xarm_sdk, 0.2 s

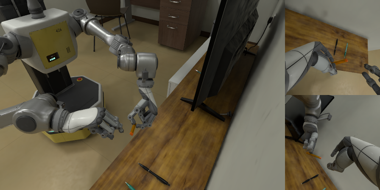R 790 -252 229, 56 31 -77, 60 49 63, 15, tips 15 28 135, 17 70 136, 7 47 80, -10 44 71. L 794 -158 169, -23 -78 -58, -73 -25 63, 0, tips 18 -41 122, 19 -63 123, 7 -49 68, -11 -47 61. Camera 1042 -461 674, -42 61 -67, 82 57 0
right.set_servo_cartesian([790.2, -252.0, 228.8, 140.5, 5.0, 125.3])
right.set_gripper_position(120)
right.move_thumb(14.8, 28.0, 134.6)
right.move_index(16.5, 70.5, 135.6)
right.move_middle(6.7, 47.1, 79.6)
right.move_ring(-10.3, 43.6, 70.9)
left.set_servo_cartesian([794.1, -158.0, 169.3, 132.4, -31.2, -41.4])
left.set_gripper_position(0)
left.move_thumb(18.1, -41.2, 122.2)
left.move_index(19.5, -63.0, 123.5)
left.move_middle(6.7, -48.6, 67.6)
left.move_ring(-11.0, -46.6, 60.6)

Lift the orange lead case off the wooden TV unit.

right.set_servo_cartesian([806.0, -253.4, 224.3, 136.4, 6.7, 128.4])
right.set_gripper_position(89)
right.move_thumb(14.8, 31.0, 133.6)
right.move_index(16.5, 67.5, 134.6)
right.move_middle(6.7, 47.2, 79.6)
right.move_ring(-10.1, 43.6, 71.1)
left.set_servo_cartesian([789.6, -166.3, 176.8, 129.0, -32.0, -39.6])
left.set_gripper_position(5)
left.move_thumb(17.1, -50.1, 118.5)
left.move_index(20.1, -54.6, 119.4)
left.move_middle(6.7, -48.0, 67.9)
left.move_ring(-11.0, -46.1, 60.5)
